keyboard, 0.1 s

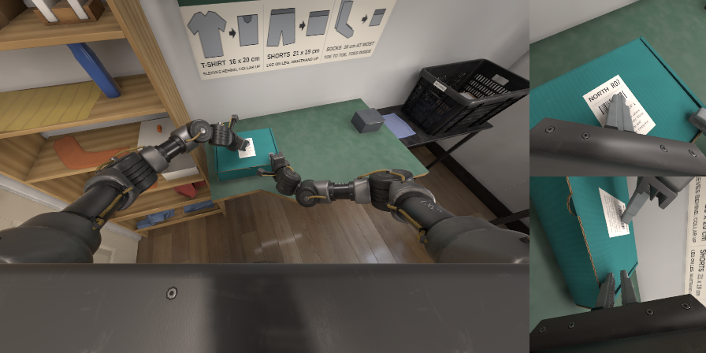R 30 621 503, -25 40 88, -11 -92 38, 11. L -91 621 584, 36 76 54, 82 1 -57, 0. Base. Head 0 57. Camera 712, 0 84 54, 100 0 0

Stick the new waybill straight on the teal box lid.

L> d1 s6
